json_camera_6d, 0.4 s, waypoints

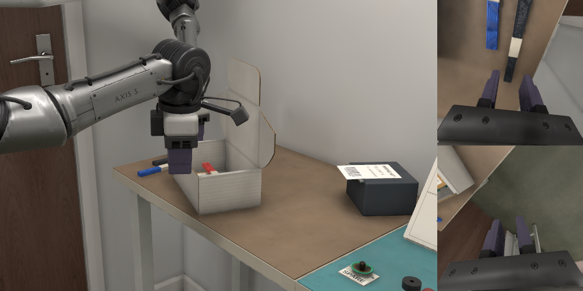R -67 29 889, -4 90 43, 13 43 -89, 22. L -73 -23 1378, 0 94 33, -62 -26 74, 35. Base. Camera 480, 0 -95 -32
{"right": {"position": [-0.067, 0.029, 0.889], "rotation": [0.991, -0.019, 0.131, 0.127, 0.435, -0.892], "gripper": 0.022}, "left": {"position": [-0.073, -0.023, 1.378], "rotation": [-0.786, 0.200, -0.586, -0.619, -0.260, 0.741], "gripper": 0.035}, "base": [0.000, 0.000, 0.000]}

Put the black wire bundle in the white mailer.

{"right": {"position": [-0.068, 0.029, 0.889], "rotation": [0.991, -0.018, 0.133, 0.128, 0.437, -0.890], "gripper": 0.022}, "left": {"position": [-0.073, 0.012, 1.391], "rotation": [-0.784, 0.196, -0.589, -0.620, -0.254, 0.742], "gripper": 0.035}, "base": [0.000, 0.000, 0.000]}
